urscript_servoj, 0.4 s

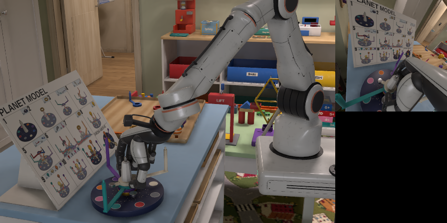R joints -51 22 103 -66 71 116, 541 357 47, 21 16 -97, 60 -80 0, 31, tips 23 30 158, 23 103 159, 9 62 104, -14 56 91, -30 54 82. Torso joints 358. Base. Camera 268 1311 590, 16 -93 -33, -99 -16 -2
servoj([-0.8897, 0.3851, 1.8051, -1.1563, 1.2368, 2.0187])
rq_move(198)
set_thumb([0.023, 0.030, 0.158])
set_index([0.023, 0.103, 0.159])
set_middle([0.009, 0.062, 0.104])
set_ring([-0.014, 0.056, 0.091])
set_little([-0.030, 0.054, 0.082])
set_torso([0.358])
set_base([0.000, 0.000, 0.0000])

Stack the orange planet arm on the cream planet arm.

servoj([-0.8855, 0.3262, 1.7751, -1.1481, 1.3096, 1.9196])
rq_move(197)
set_thumb([0.023, 0.029, 0.158])
set_index([0.023, 0.102, 0.159])
set_middle([0.009, 0.062, 0.106])
set_ring([-0.014, 0.057, 0.094])
set_little([-0.029, 0.055, 0.084])
